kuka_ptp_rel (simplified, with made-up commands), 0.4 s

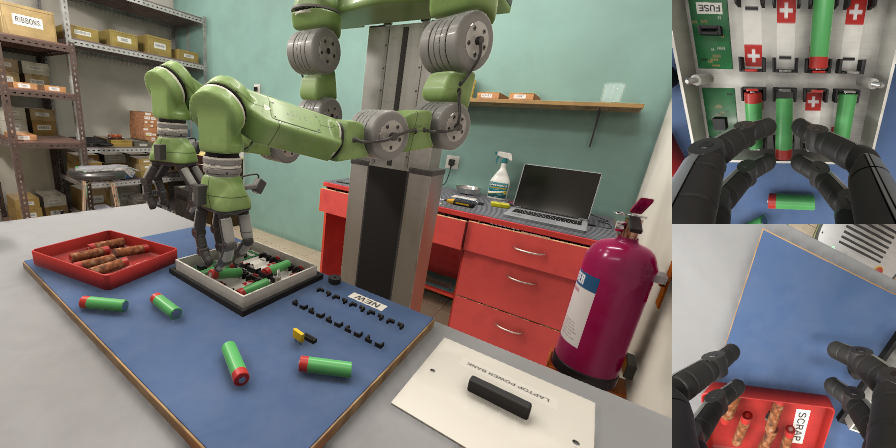R joints 6 -13 61 71 105 165 -16, 476 -240 106, 0 0 -100, -41 91 0, 77, tips 18 -46 146, 18 46 147, -18 46 147, -18 -46 147. L joints -22 4 64 33 44 -126 -24, 534 10 68, 0 0 -100, 1 100 0, 12, tips 19 14 147, 18 -15 147, -18 -15 147, -18 15 147. Torso joints 708. Base. Camera 878 488 314, -78 -55 -28, -59 80 9

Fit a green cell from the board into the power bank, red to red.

L: PTP_REL {A1 -0.02, A2 -0.14, A3 -0.49, A4 0.23, A5 -0.39, A6 0.64, A7 -0.38}
L: GRIP(0.0)
L: SET_thumb({thumb_x 0.0, thumb_y -7.0, thumb_z -0.6})
L: SET_index({index_x 0.0, index_y 6.6, index_z -0.5})
L: SET_middle({middle_x 0.0, middle_y 6.6, middle_z -0.5})
L: SET_ring({ring_x 0.0, ring_y -6.7, ring_z -0.5})
